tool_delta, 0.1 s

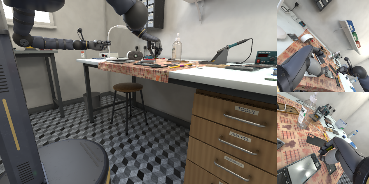R 104 31 886, 18 98 1, 98 -18 -10, 4, tips 14 36 124, 24 54 126, 6 56 125, -10 42 56, -22 42 51. L -228 -48 1073, 85 0 -53, -53 0 -85, 35, tips 15 -22 124, 24 -72 125, 6 -72 125, -10 -40 66, -22 -39 59. Base. Camera 856, 0 29 96, 100 0 0

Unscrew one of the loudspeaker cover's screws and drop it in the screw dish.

R500500500500500500496t501504498i499497499m500499499r500500502l501500502 L500500500500500500499t500500500i500500500m500500500r500500500l500500499 B500500500
